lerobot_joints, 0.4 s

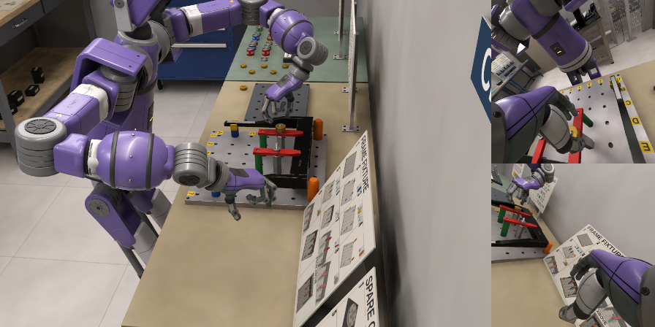R joints 84 102 -76 114 118 -38 -38, 392 -381 164, 14 10 -98, 80 57 17, 62, tips 15 8 124, 23 85 125, 6 85 126, -10 41 66. L joints 114 35 -109 88 133 -85 -108, 407 111 129, 0 0 -100, 89 45 1, 42, tips 15 -18 124, 24 -75 125, 6 -75 126, -10 -40 66. Torso joints 494. Base. Camera 557 -1335 924, -15 82 -55, 99 14 -6
{"right_j1.pos": 83.7, "right_j2.pos": 102.3, "right_j3.pos": -76.1, "right_j4.pos": 114.1, "right_j5.pos": 118.2, "right_j6.pos": -38.2, "right_j7.pos": -38.3, "right_grip.pos": 64, "right_thumb_x.pos": 14.9, "right_thumb_y.pos": 8.5, "right_thumb_z.pos": 124.4, "right_index_x.pos": 23.3, "right_index_y.pos": 85.4, "right_index_z.pos": 125.5, "right_middle_x.pos": 6.4, "right_middle_y.pos": 85.3, "right_middle_z.pos": 125.9, "right_ring_x.pos": -10.2, "right_ring_y.pos": 40.6, "right_ring_z.pos": 66.1, "left_j1.pos": 114.5, "left_j2.pos": 34.6, "left_j3.pos": -108.6, "left_j4.pos": 88.4, "left_j5.pos": 132.5, "left_j6.pos": -85.2, "left_j7.pos": -107.6, "left_grip.pos": 44, "left_thumb_x.pos": 15.3, "left_thumb_y.pos": -17.9, "left_thumb_z.pos": 124.3, "left_index_x.pos": 23.9, "left_index_y.pos": -75.2, "left_index_z.pos": 125.2, "left_middle_x.pos": 6.4, "left_middle_y.pos": -75.3, "left_middle_z.pos": 125.7, "left_ring_x.pos": -9.8, "left_ring_y.pos": -40.4, "left_ring_z.pos": 65.9, "t1.pos": 494.1, "forward.pos": 0.0, "left.pos": 0.0, "turn_left.pos": 0.0}

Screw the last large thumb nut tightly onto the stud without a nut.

{"right_j1.pos": 83.7, "right_j2.pos": 102.3, "right_j3.pos": -76.2, "right_j4.pos": 114.0, "right_j5.pos": 118.2, "right_j6.pos": -38.2, "right_j7.pos": -38.4, "right_grip.pos": 64, "right_thumb_x.pos": 14.9, "right_thumb_y.pos": 8.3, "right_thumb_z.pos": 124.5, "right_index_x.pos": 23.4, "right_index_y.pos": 85.2, "right_index_z.pos": 125.5, "right_middle_x.pos": 6.4, "right_middle_y.pos": 85.1, "right_middle_z.pos": 125.8, "right_ring_x.pos": -10.2, "right_ring_y.pos": 40.6, "right_ring_z.pos": 66.2, "left_j1.pos": 115.4, "left_j2.pos": 54.6, "left_j3.pos": -112.0, "left_j4.pos": 99.7, "left_j5.pos": 130.1, "left_j6.pos": -79.2, "left_j7.pos": -101.8, "left_grip.pos": 44, "left_thumb_x.pos": 15.0, "left_thumb_y.pos": -17.2, "left_thumb_z.pos": 124.5, "left_index_x.pos": 23.9, "left_index_y.pos": -75.2, "left_index_z.pos": 125.2, "left_middle_x.pos": 6.4, "left_middle_y.pos": -75.2, "left_middle_z.pos": 125.7, "left_ring_x.pos": -9.8, "left_ring_y.pos": -40.3, "left_ring_z.pos": 65.9, "t1.pos": 494.4, "forward.pos": -0.2, "left.pos": 0.0, "turn_left.pos": 0.0}
